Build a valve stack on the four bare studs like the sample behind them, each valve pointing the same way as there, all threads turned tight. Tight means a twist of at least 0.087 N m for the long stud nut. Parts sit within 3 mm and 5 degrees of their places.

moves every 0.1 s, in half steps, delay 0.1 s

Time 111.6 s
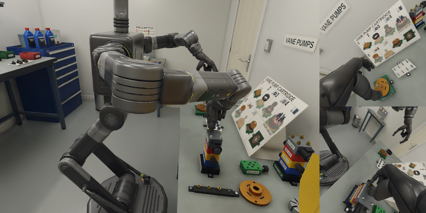C524 R555588401500600500480500598008t515530625i515563626m506543574r490541566l479539560e501529340 L570569505500600500401500511073t515497625i523410626m506409626r490460566l478461559e526530585

R500500502498372500500
R498498501498372501500e589490568
R498498500498374501500e580480570
R498498500498372500500
R498500500498372500500e554470560
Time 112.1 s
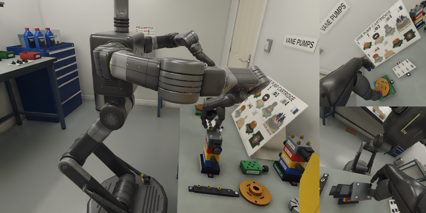C524 R555588402500600501405500532008t515530625i515563626m506543574r490541566l479539560e521527355 L571569505500600500401500511073t515497625i523410626m506409626r490460566l478461559e526529585

R498500500496376499500e541452553
R499496498496392499500e527442543
R499498498498416500500
R499498498500450500500
hold
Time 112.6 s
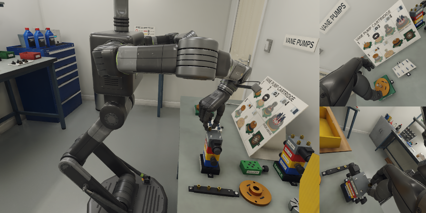C524 R555588402500600500415500447008t515530625i515563626m506543574r490541566l479539560e527519363 L570570506500600500401500511073t515497625i523410626m506409626r490460566l478461559e526529585

hold
R498498500
hold
hold
hold
R496498499
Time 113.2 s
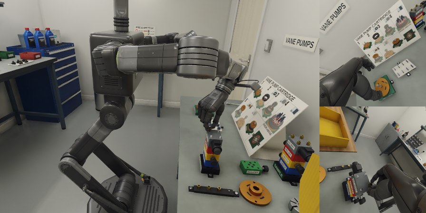C524 R555588402500600500417500444008t515530625i515563626m506543574r490541566l479539560e527519363 L570570506500600500401500511073t515497625i523410626m506409626r490460566l478461559e526529585

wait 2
Rt499502500i500498500
R497498497t500507500i501494500
Ri501494500
R497498497500502500500t500507500i501494500
Rt500501500i501494500
Rt500505498i500495498
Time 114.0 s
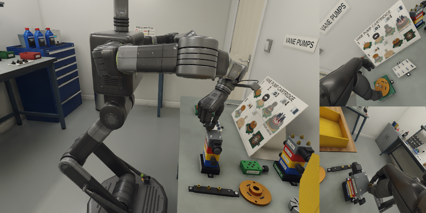C524 R555588401500600500417500444000t515535626i516558626m506543574r490541566l479539560e527519363 L570570506500600500401500511073t515497625i523410626m506409626r490460566l478461559e526529585

R498498500500502500500t501510496i501492496m500500498r500500498l500501498
R498498500500510500500t501515495i502489495m500500497r500500497l500500497
R498498500500522500500t501514495m500500497
R498498500500546500500t501513496m500500497r500500497l501500497e494502492
R498498500500568498500m500500497r500500497
